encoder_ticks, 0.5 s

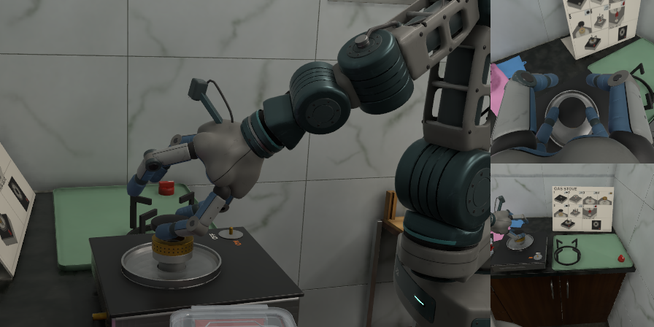R joints -48 18 -11 139 39 10 164, 576 124 171, 74 -28 -61, -66 -51 -56, 77, tips 0 -47 157, 47 0 158, 0 49 158, -49 0 158. Torso joints 554. Base. Camera 558 975 453, -11 -96 -26, -99 10 5
1496,2250,1924,3628,2490,2167,3916,77,0,-47,157,47,0,158,0,49,158,-49,0,158,554,0,0,2048

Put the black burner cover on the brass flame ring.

1459,2318,1941,3632,2465,2139,3913,62,0,-47,157,47,0,158,0,22,151,-22,0,151,554,0,0,2048
